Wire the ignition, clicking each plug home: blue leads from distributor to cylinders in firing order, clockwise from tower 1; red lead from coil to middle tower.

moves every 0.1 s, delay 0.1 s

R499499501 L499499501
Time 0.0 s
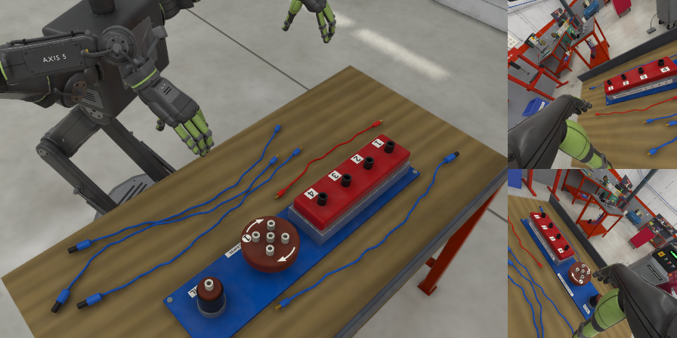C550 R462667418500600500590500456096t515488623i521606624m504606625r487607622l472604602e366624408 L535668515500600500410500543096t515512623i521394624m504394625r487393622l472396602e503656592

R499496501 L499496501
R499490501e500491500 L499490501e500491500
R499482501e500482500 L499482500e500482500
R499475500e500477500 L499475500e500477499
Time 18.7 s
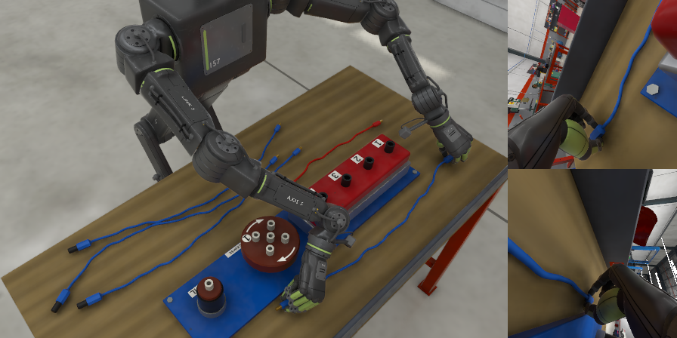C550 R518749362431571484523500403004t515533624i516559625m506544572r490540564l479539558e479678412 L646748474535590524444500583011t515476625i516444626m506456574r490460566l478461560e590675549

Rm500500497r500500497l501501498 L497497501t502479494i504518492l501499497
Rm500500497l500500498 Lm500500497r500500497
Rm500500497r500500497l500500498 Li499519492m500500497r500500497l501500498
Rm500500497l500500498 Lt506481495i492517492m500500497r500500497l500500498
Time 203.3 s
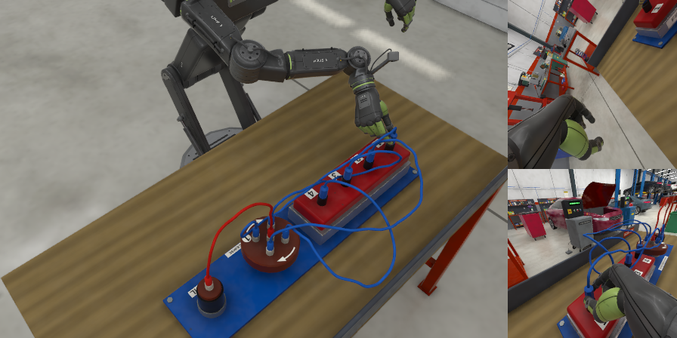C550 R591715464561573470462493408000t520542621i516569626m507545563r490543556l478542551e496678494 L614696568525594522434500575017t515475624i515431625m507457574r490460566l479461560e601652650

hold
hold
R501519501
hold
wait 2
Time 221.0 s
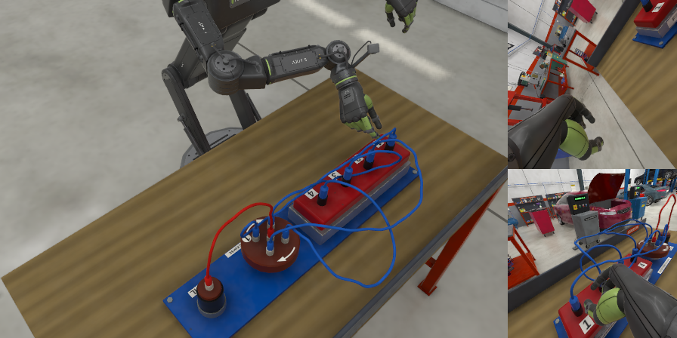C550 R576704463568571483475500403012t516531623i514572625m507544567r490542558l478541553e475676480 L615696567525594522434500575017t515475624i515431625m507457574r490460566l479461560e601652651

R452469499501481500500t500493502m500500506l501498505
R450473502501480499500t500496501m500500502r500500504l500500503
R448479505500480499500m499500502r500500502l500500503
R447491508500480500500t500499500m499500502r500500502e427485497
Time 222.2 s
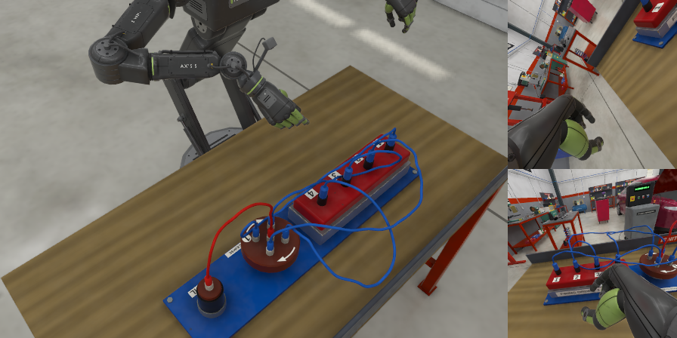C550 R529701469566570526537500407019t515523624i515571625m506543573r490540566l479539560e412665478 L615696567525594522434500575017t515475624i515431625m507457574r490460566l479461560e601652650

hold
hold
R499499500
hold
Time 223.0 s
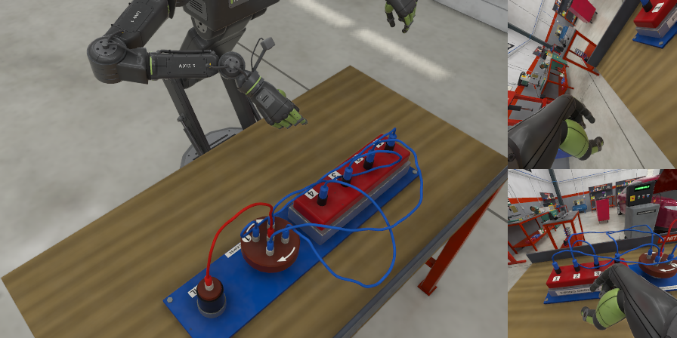C550 R529701469566570526537500407019t515523624i515571625m506543573r490540566l479539560e412665479 L615696567525594522434500575017t515475624i515431625m507457574r490460566l479461560e601652651

done
